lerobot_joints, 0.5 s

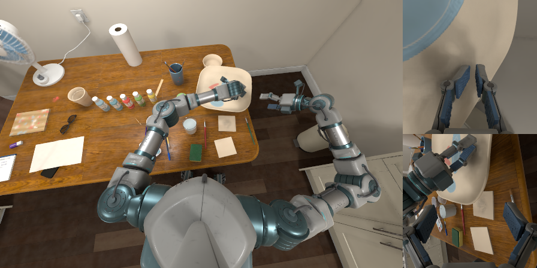R joints 64 67 -45 104 -71 61 34, 550 -261 204, 37 70 -61, 5 -67 -74, 96. L joints 88 -2 -83 64 -133 57 126, 683 -165 122, 62 -34 -70, 53 -48 70, 18. Torso joints 252. Base. Camera 124 2 778, 36 5 -93, 12 -99 0
{"right_j1.pos": 63.5, "right_j2.pos": 67.3, "right_j3.pos": -45.1, "right_j4.pos": 104.3, "right_j5.pos": -71.3, "right_j6.pos": 60.7, "right_j7.pos": 33.9, "right_grip.pos": 100, "left_j1.pos": 87.6, "left_j2.pos": -2.3, "left_j3.pos": -83.3, "left_j4.pos": 64.1, "left_j5.pos": -132.6, "left_j6.pos": 56.9, "left_j7.pos": 126.2, "left_grip.pos": 18, "t1.pos": 252.4, "forward.pos": 0.0, "left.pos": 0.0, "turn_left.pos": 0.0}

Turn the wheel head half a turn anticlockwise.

{"right_j1.pos": 63.5, "right_j2.pos": 67.3, "right_j3.pos": -45.1, "right_j4.pos": 104.3, "right_j5.pos": -71.3, "right_j6.pos": 60.7, "right_j7.pos": 33.9, "right_grip.pos": 100, "left_j1.pos": 88.9, "left_j2.pos": -2.9, "left_j3.pos": -82.5, "left_j4.pos": 62.8, "left_j5.pos": -131.3, "left_j6.pos": 57.6, "left_j7.pos": 124.8, "left_grip.pos": 19, "t1.pos": 252.4, "forward.pos": 0.0, "left.pos": 0.0, "turn_left.pos": 0.0}
